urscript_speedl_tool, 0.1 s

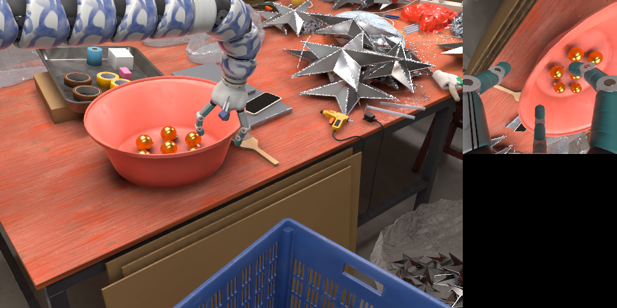R -24 682 1126, -20 97 16, -74 -25 62, 93, tips 0 -55 147, 47 27 147, -47 27 147. Camera 863, 0 56 83, 100 0 0

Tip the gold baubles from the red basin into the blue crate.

speedl(in_tool([0.007, -0.013, 0.143, 0.00, 0.00, 0.00]), a=5)
rq_move(88)
set_thumb([0.000, 0.000, 0.000])
set_index([0.000, 0.000, 0.000])
set_middle([0.000, 0.000, 0.000])
